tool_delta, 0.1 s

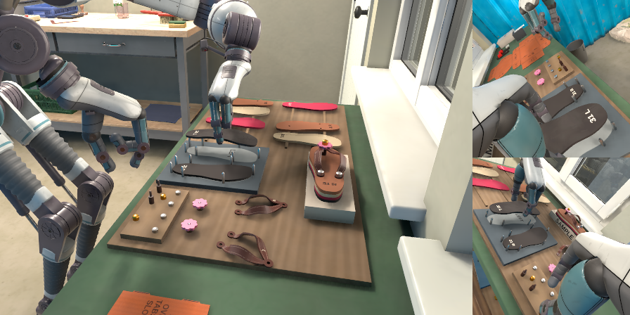R -211 328 607, 0 100 0, 95 0 32, 12, tips 22 35 153, 23 81 155, 8 55 93. L -31 377 860, 0 100 -1, 21 1 98, 37, tips 22 -18 154, 21 -97 155, 9 -54 86. Base. Camera 464, 0 47 88, 100 0 0

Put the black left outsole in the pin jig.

R500500500500500500501t500500500i500500500m500500500 L499500512500500501485t500496500i500504500m500500501 B500500500
